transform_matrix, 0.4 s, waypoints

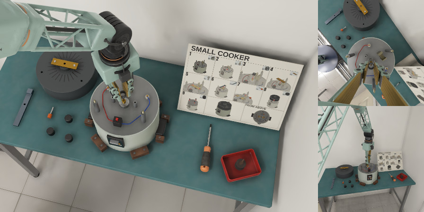R 727 -414 1000, 0 0 -100, 71 -71 0, 22. Base. Camera 168 -679 2141, 43 10 -90, 24 -97 0
matrix: 0.708 0.706 0.002 0.727 0.706 -0.708 -0.004 -0.414 -0.001 0.004 -1.000 1.000; gripper: 0.022
base: 0.000 0.000 0.000

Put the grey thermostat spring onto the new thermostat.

matrix: 0.708 0.706 0.003 0.727 0.706 -0.708 -0.004 -0.414 0.000 0.005 -1.000 0.965; gripper: 0.000
